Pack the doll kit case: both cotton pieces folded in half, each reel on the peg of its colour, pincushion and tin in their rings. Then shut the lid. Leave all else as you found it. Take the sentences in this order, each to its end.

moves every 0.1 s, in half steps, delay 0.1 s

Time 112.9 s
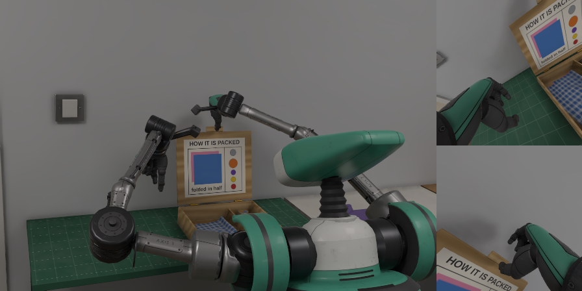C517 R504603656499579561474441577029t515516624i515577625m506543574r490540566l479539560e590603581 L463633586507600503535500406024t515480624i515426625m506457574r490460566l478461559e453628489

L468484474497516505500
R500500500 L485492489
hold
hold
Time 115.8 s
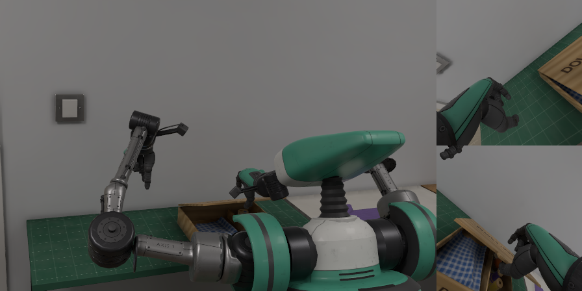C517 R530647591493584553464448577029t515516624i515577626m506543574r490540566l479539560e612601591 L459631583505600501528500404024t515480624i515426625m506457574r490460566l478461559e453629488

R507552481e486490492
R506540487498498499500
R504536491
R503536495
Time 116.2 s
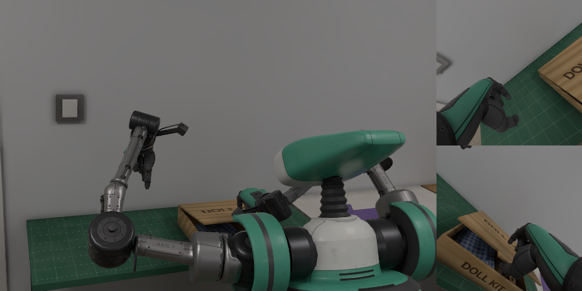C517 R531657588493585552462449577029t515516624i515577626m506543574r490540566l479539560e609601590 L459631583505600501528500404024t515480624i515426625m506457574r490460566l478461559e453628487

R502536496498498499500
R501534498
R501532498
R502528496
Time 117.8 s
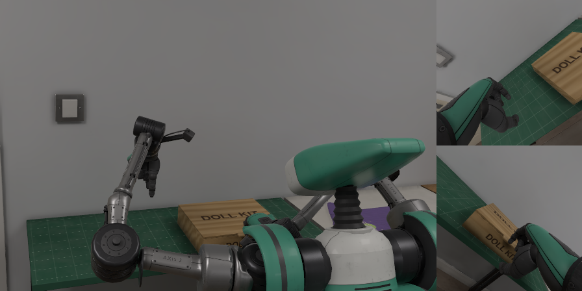C517 R539668567493585551461450577029t515516624i515576625m506543574r490540566l479539560e613605572 L466631563504600502528500404024t515480624i515426625m506457574r490460566l478461559e460628468

Ri500500501 B472500499
Ri500502500
Ri500502500
hold
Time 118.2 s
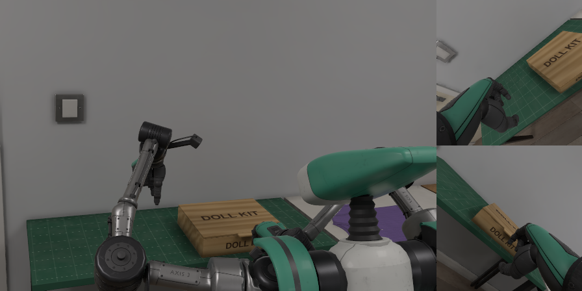C517 R541668561493586551461450578029t515516624i515577625m506543574r490540566l479539560e615605565 L468631557504600501528500404024t515480624i515426625m506457574r490460566l478461559e462629462

hold
hold
hold
hold
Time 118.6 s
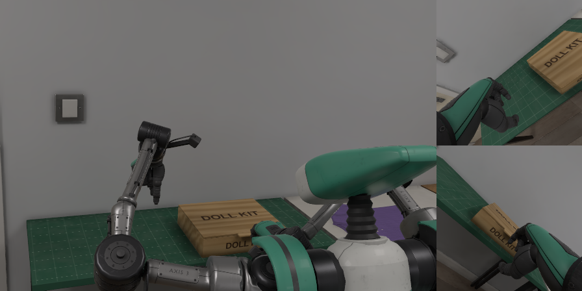C517 R541668561493586551462450578030t515516624i515578625m506543574r490540566l479539560e615605566 L468631557504600501528500404024t515480624i515426625m506457574r490460566l478461559e462628462

hold
hold
hold
hold
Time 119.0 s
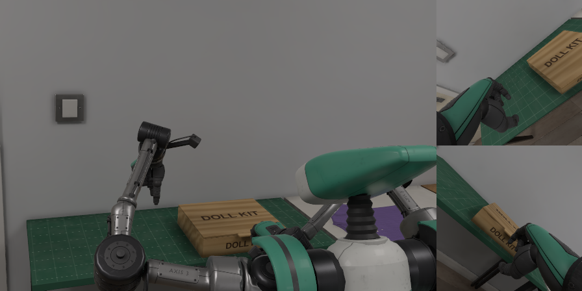C517 R541668561493586551461450578030t515516624i515578625m506543574r490540566l479539560e615605566 L468631557505600501528500404024t515480624i515426625m506457574r490460566l478461559e462628462

hold
hold
hold
hold
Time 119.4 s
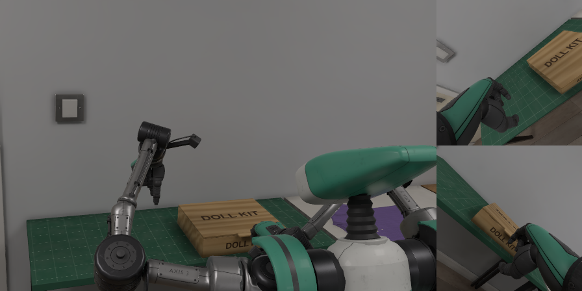C517 R541668561493586551461450578030t515516624i515578625m506543574r490540566l479539560e615605566 L468631557505600501528500404024t515480624i515426625m506457574r490460566l478461559e462628462

hold
hold
hold
hold
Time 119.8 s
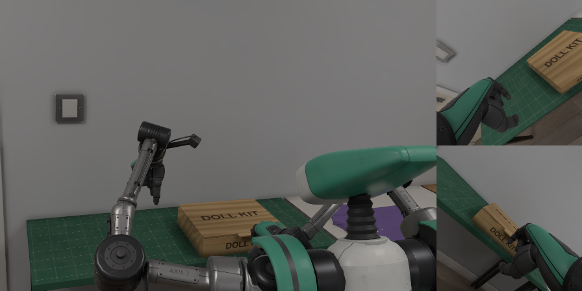C517 R541668561493586551461450578030t515516624i515578625m506543574r490540566l479539560e615605566 L468631557505600501528500404024t515480624i515426625m506457574r490460566l478461559e462628462

done
